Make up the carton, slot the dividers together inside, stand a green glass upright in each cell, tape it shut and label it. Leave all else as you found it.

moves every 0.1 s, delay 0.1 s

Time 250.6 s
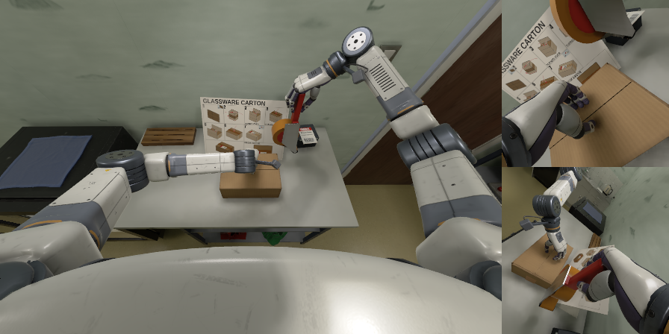C557 R544598376492600500400492500016t517535623i520565625m504567625r488556620l473563609e601573308 L504657352501600500486501401036t516478624i521427625m504426625r488424622l472422609e419593308 E500557

R475497502
R455496504r500499500 L500506498
R443495505e469497518
R441495505e468495517 L499507498
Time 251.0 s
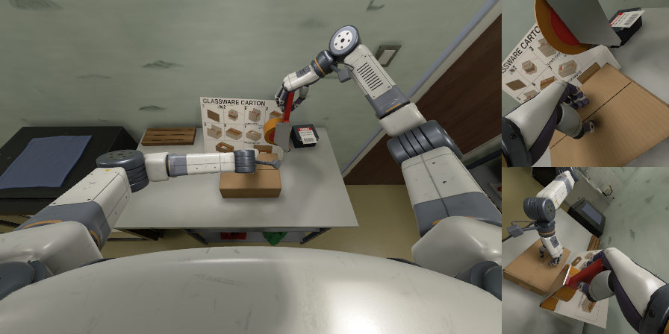C557 R532597377492600500400492500016t516535623i520565625m504567625r488557620l473563609e596574311 L504657352500600500486501401036t515478624i521427625m504426625r488424622l472422609e419593309 E500557

R443495504r500501500e466494517
R444497503e464496515
R444498502e463496513
R443499501r500499500e462496511
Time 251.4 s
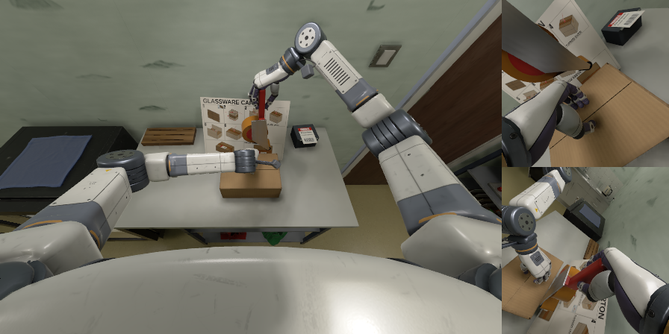C557 R509596379492600500400492500016t516535623i520565625m504567625r488557620l473563609e583572317 L504657352501600500486501401036t515478624i521427625m504427625r488424622l472422609e420593309 E500557

R442499500e460494510
R443499500e458494508
R444499500r500501500e456493506
R445499498e456492504
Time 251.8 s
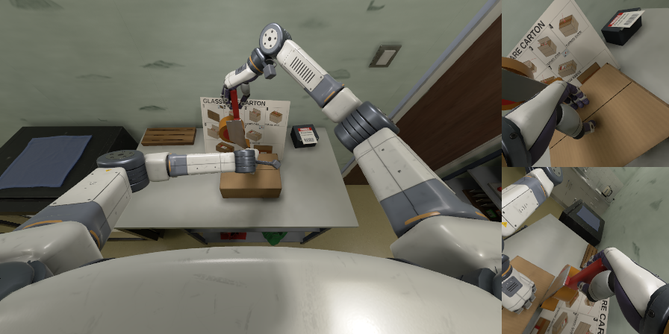C557 R486596378492600500400492500016t516535623i520565625m504567625r488556620l473563609e566569321 L504657352501600500486500401036t515478624i521427625m504427625r488424622l472422609e420593309 E500557

R448499490e463494502
R453500481500500500500t500533484r500499500e476493501
R458501470500500499500e488493501
R462501462e497490502
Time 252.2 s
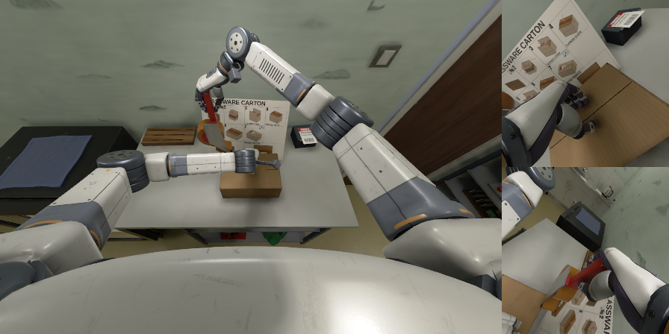C557 R467596374493600500400493500016t516535623i520565625m504567625r488557620l473563609e552567322 L504657352501600500486500401036t516478624i521427625m504427625r488424622l472422609e420593308 E500557

R464502458500500499500r500501500e500484502
R466506460500500499500e496478503
R471520467e493484502
R480534476t502533483r500499500e494501500
